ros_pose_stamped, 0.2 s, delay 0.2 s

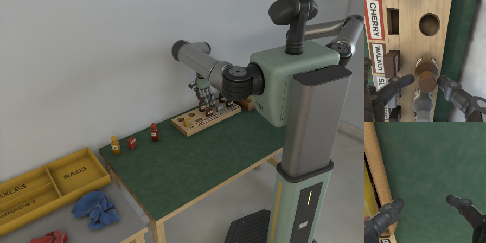R 446 -319 149, 0 0 -100, -97 -22 0, 61, tips 0 -40 145, 23 101 131, 0 39 147, -23 103 129. L 612 139 111, 1 1 -100, 97 22 1, 33, tips 0 27 145, 23 -82 144, 0 -24 146, -23 -82 143. Base. Camera -879 807 1083, 78 -28 -57, -37 -93 -6
right_pose: {position: {x: 0.4465, y: -0.3188, z: 0.1487}, orientation: {x: -0.782, y: 0.623, z: 0.000, w: 0.001}}
right_gripper: {position: 0.0613}
right_thumb: {thumb_x: 0.0000, thumb_y: -0.0403, thumb_z: 0.1449}
right_index: {index_x: 0.0230, index_y: 0.1011, index_z: 0.1306}
right_middle: {middle_x: 0.0000, middle_y: 0.0387, middle_z: 0.1465}
right_ring: {ring_x: -0.0230, ring_y: 0.1025, ring_z: 0.1293}
left_pose: {position: {x: 0.6122, y: 0.1388, z: 0.1109}, orientation: {x: 0.623, y: 0.783, z: 0.004, w: 0.001}}
left_gripper: {position: 0.0328}
left_thumb: {thumb_x: 0.0000, thumb_y: 0.0267, thumb_z: 0.1447}
left_index: {index_x: 0.0230, index_y: -0.0821, index_z: 0.1436}
left_middle: {middle_x: 0.0000, middle_y: -0.0237, middle_z: 0.1461}
left_ring: {ring_x: -0.0230, ring_y: -0.0816, ring_z: 0.1434}
base: {forward: 0.0000, left: 0.0000, turn_left: 0.000}

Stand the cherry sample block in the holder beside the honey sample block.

right_pose: {position: {x: 0.4465, y: -0.3190, z: 0.1487}, orientation: {x: -0.782, y: 0.623, z: -0.001, w: 0.000}}
right_gripper: {position: 0.0618}
right_index: {index_x: 0.0230, index_y: 0.1036, index_z: 0.1282}
right_middle: {middle_x: 0.0000, middle_y: 0.0399, middle_z: 0.1465}
right_ring: {ring_x: -0.0230, ring_y: 0.1028, ring_z: 0.1293}
left_pose: {position: {x: 0.6122, y: 0.1388, z: 0.1112}, orientation: {x: 0.622, y: 0.783, z: 0.005, w: 0.001}}
left_gripper: {position: 0.0447}
left_thumb: {thumb_x: 0.0000, thumb_y: 0.0317, thumb_z: 0.1447}
left_index: {index_x: 0.0230, index_y: -0.1017, index_z: 0.1299}
left_middle: {middle_x: 0.0000, middle_y: -0.0301, middle_z: 0.1461}
left_ring: {ring_x: -0.0230, ring_y: -0.1013, ring_z: 0.1301}
